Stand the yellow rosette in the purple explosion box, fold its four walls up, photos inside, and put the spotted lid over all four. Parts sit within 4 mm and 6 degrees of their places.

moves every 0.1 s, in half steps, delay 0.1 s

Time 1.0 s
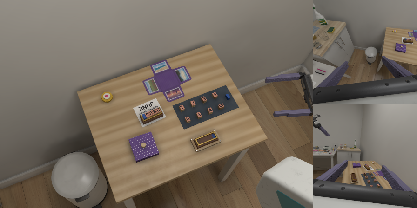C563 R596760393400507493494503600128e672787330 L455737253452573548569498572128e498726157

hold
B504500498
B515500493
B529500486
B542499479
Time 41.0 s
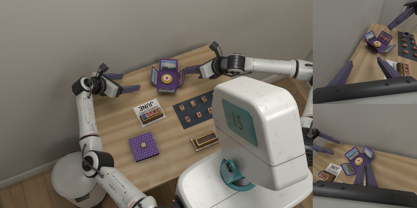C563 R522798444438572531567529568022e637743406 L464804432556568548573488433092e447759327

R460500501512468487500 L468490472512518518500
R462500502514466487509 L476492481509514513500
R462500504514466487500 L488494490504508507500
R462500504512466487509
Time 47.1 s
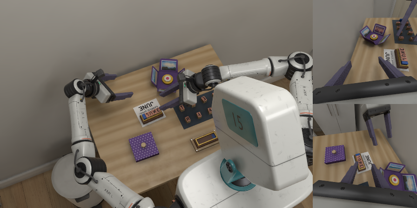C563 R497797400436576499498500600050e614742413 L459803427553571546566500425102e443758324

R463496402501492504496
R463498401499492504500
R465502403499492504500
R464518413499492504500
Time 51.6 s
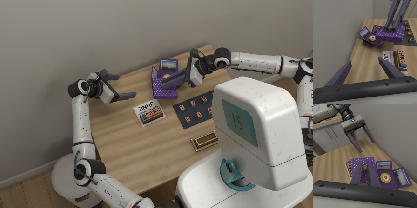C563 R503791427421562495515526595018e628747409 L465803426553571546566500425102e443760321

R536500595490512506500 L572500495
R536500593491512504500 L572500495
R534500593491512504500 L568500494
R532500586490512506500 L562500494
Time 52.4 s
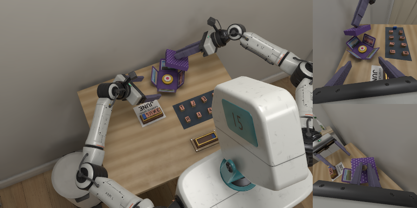C563 R515790458417556499525539589018e627751408 L488803425553571546566500425102e444764320

hold
hold
L508512508
R500502500 L519526516
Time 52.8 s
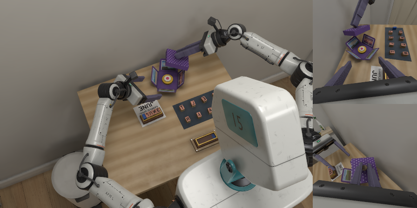C563 R515790458417556499526539589018e627750408 L489803426553571546566500425102e444765321

R499516502 L526534520
R500530500 L525532522
R500534500 L524530519
R498530499502498501500 L519524516502500501483
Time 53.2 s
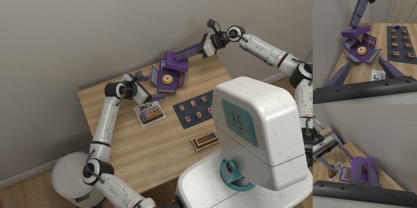C563 R515796458417556499526539589018e626753408 L495810430553571546566500425102e449767325

R494518492505498497500 L511514511
R489502487508500494500 L506506510500500500474
R485492479512502493500 L504500509
R484488477514502494500 L504498509500500500491
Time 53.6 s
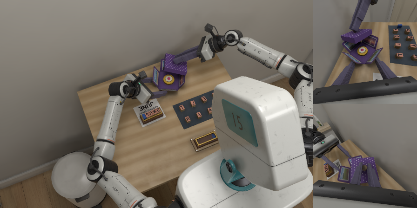C563 R513797456419559503527532591018e627752408 L496812432553571546566500425076e452767327

R482490476512500493500 L504500509
R480490476510500494500e498478506 L506500510500500500490
R480494476507500496500e499482504 L506500510500500500493
R482496476507500498500e499484504 L506500510
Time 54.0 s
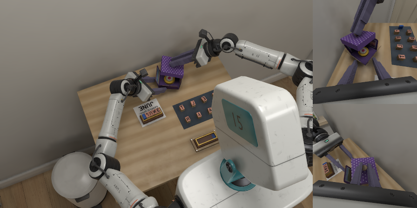C563 R509795450422562508528523593018e627748409 L497812435553571546566500425057e453767329

R483498479505500497500e497488503 L505502512
R485498479503500497500 L503500511
R484498481503498497500 L504498507
R487500486 L502500507500500500497
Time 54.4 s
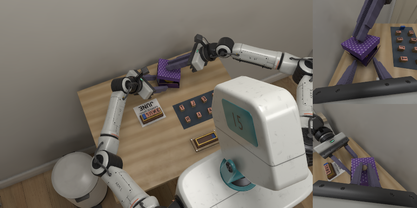C563 R505795446423563510528519594018e626746410 L498812437553571546566500425060e455766331

R492500492503500497500
R495502496505500495500
R497506497509500490500
R495512495513500483500
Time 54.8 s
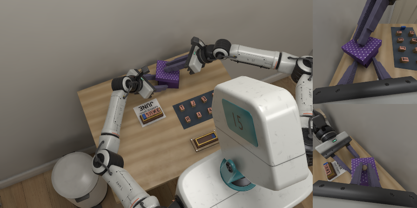C563 R504795445426566513529514595018e624744410 L498813437553571546566500424057e456766331

R495512495516500480500
R495512496516500481500
R497508497509500490500
L499500498
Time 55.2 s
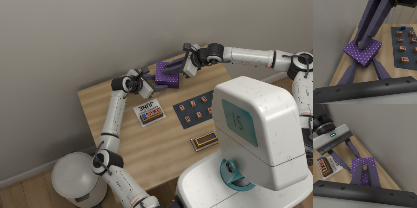C563 R503798444435573520530500595018e620741412 L498813437553571546566500425057e456766331

L490500491
L478500481
L470500473
L467500470
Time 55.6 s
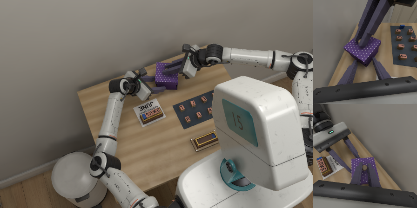C563 R503798444435573520530501595018e620741412 L494813433553571546566500425057e452767327

L470500475
L478500481
L490500491
L497500497
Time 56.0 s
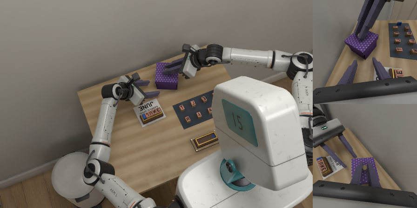C563 R503798444435573520530501595018e620741412 L489813429553571546566500425057e448767323

hold
hold
R502504501
R502506501
R504508501
